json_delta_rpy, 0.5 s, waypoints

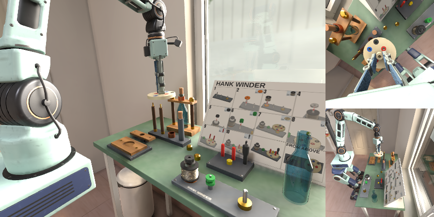R 473 -19 1043, 1 1 -100, -63 -78 -1, 23. Base. Camera -71 -485 1157, 73 62 -27, 63 -77 -8

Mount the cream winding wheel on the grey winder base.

{"arm": {"position": {"x": -88.3, "y": -175.5, "z": 0.8}, "rotation": {"roll": -0.6, "pitch": 0.3, "yaw": -4.9}, "grip": 0.12}}
